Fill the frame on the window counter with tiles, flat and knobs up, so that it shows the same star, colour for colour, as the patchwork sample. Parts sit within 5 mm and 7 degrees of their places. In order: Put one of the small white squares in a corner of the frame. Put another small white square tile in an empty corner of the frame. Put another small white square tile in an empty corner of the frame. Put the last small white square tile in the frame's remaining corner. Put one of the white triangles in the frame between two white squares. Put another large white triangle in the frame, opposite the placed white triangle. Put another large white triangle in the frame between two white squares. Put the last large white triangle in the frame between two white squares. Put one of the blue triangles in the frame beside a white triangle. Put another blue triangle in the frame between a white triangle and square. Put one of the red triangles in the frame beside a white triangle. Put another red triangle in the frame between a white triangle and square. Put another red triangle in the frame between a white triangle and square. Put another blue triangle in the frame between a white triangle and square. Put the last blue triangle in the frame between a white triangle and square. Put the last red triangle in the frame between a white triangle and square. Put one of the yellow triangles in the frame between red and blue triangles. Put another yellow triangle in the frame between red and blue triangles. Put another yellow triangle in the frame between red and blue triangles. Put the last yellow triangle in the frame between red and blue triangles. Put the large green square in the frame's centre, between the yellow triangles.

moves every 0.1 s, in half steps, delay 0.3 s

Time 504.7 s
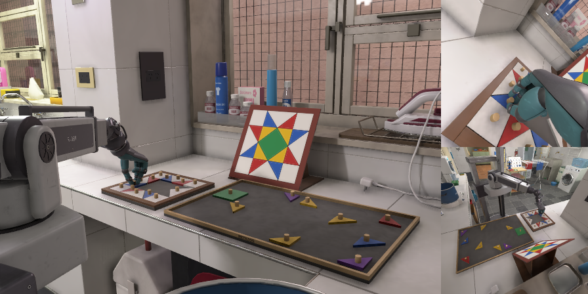C512 R420600584500600500558500581011t515536622i524565622m506558622r492530571l482531563e405546535

Rr500501503l500501504
Rt500499500i500499500
Ri500498500r500500502l500501502
Rl500501502
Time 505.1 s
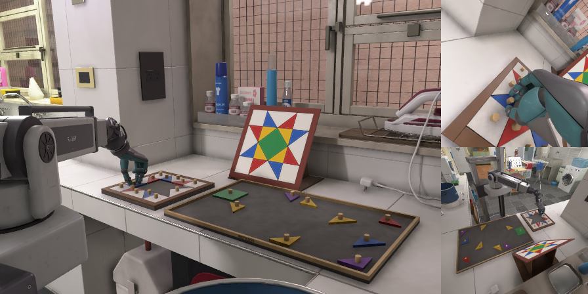C512 R420600584500600500558500581020t515531622i524568622m506565622r492531576l482531568e405546535

R502498501t500498500i500498500m500502500
R502486501
R503472499
R507466498
R514468494
R529476488
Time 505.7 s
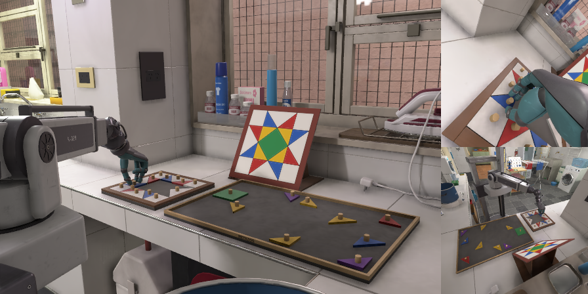C512 R420598584500600500558500581022t515529622i524566622m506566622r492531578l482532570e405544534

R545486478498502499500
R563494467500504500500
R578498459500504500500
R590500455500504500500
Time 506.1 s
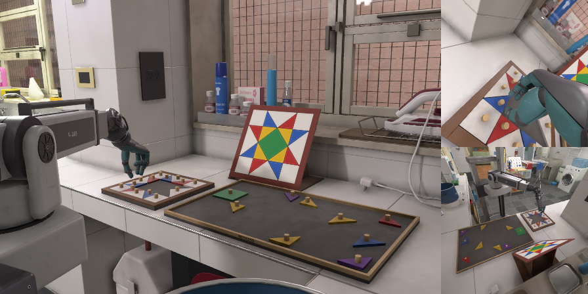C512 R424591582500600500558500581022t515529622i524565622m506566622r492531578l482532570e409539532

R595500452500504500500
R593500450498504499500
R594502448498506499500
R594500448
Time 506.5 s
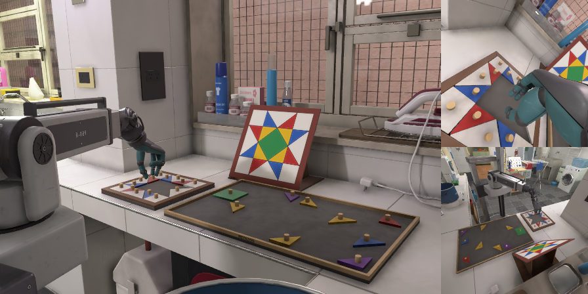C512 R441591572500600500561500579022t515529622i524565622m506566622r492531578l482532570e424539523

R595500446500504500500
R593500445500506500500
R591500445
R591500445499504497500
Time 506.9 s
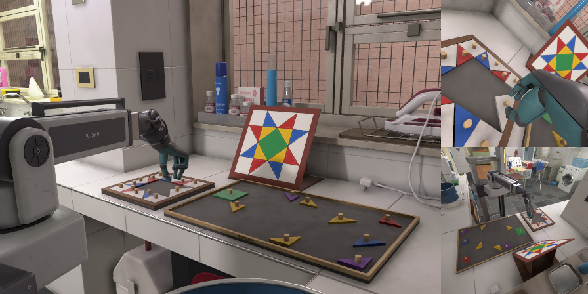C512 R462591560500600500563500578022t515529622i524565622m506566622r492531578l482532570e440539513

R591500443499506497500
R589502442
R588502442500504500500
R588500440500506500500
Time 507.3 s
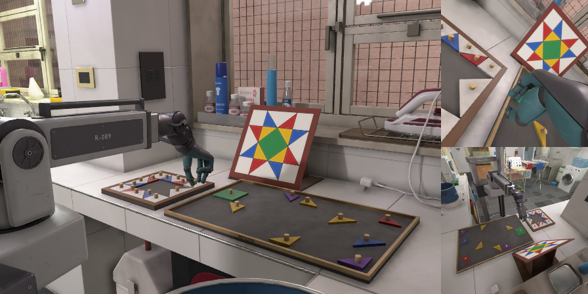C512 R482591548500600500566500575022t515529622i524565622m506566622r492531578l482532570e455539503

R588500440
R588500440499504497500
R586500439499506497500
R584500438
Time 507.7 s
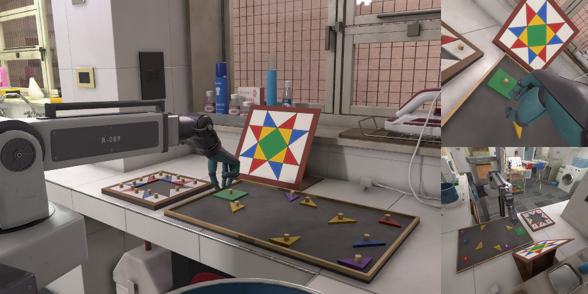C512 R502591534499600501568500573022t515529622i524565622m506566622r492531578l482532570e471539492

R585500436498504499500
R584500434498506499500
R584500434
R583500436498504499500
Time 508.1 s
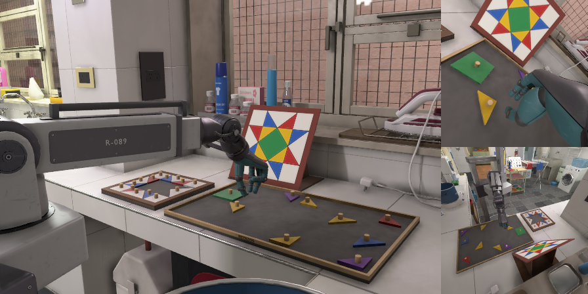C512 R521591520500600500570500571022t515529622i524565622m506566622r492531578l482532570e486539482

R582500433498506499500
R580500433
R580500433501504498500
R578500430501506498500
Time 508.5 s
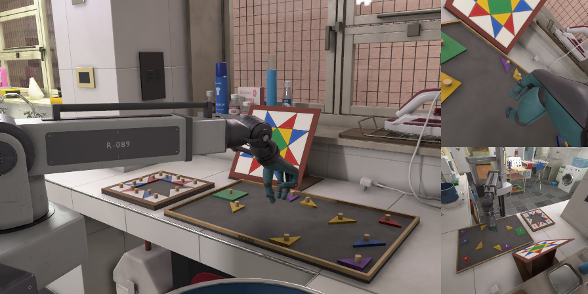C512 R539591505499600500573501569022t515529622i524565622m506566622r492531578l482532570e502539471

R578500430
R577500430498504499500
R575502429498506499500
R569506434
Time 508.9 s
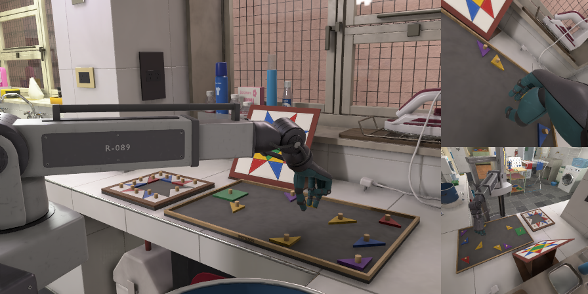C512 R557591489500600501575500566022t515529622i524565622m506566622r492531578l482532570e518539459

R563510440498504499500
R550514453
R539518464
R525516474501502498500
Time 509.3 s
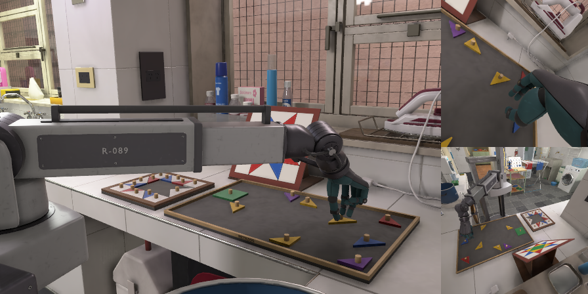C512 R573592473499600500577500564022t515529622i524565622m506566622r492531578l482532570e532540447

R516512484
R506506494
hold
hold
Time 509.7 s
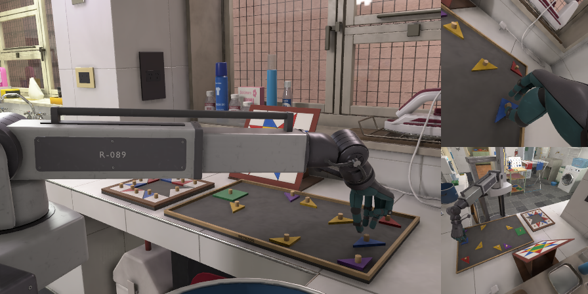C512 R581595466500600501578500563022t515529622i524565622m506566622r492531578l482532570e538543442

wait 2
R499500504
hold
R499500504
hold
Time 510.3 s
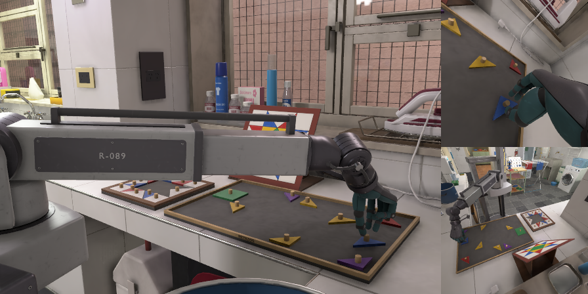C512 R581596465500600500578500563022t515529622i524565622m506566622r492531578l482532570e538543442

hold
R499510502
R499520502t500501500i500502500
R499520502t500504500i500499500m500496500
R499516502
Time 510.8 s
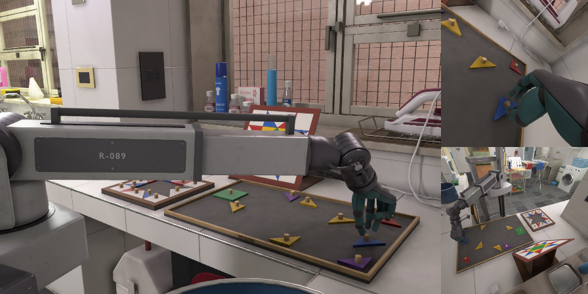C512 R581596465500600500578500562022t515529622i524565622m506566622r492531578l482532570e537544442

R499510502t500504500
Rt500504500i500498500m500496500
hold
Rt500503500i500498500m500496500
